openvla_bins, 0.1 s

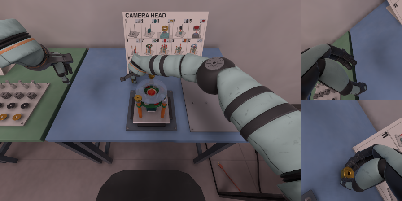R -91 -109 691, 0 58 82, -35 -77 54, 19, tips 13 25 104, 20 56 106, 5 57 106. L -283 -82 431, 0 57 82, 34 77 -54, 39, tips 13 -13 105, 20 -65 105, 5 -65 106. Base. Head 0 48. Camera 509, 0 -58 -82

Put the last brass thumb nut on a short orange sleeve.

128 128 128 128 128 128 15 128 128 128 128 128 128 128 128 128 128 128 128 128 128 128 123 128 128 128 128 128 128 128 128 128 128 128 128 128 128
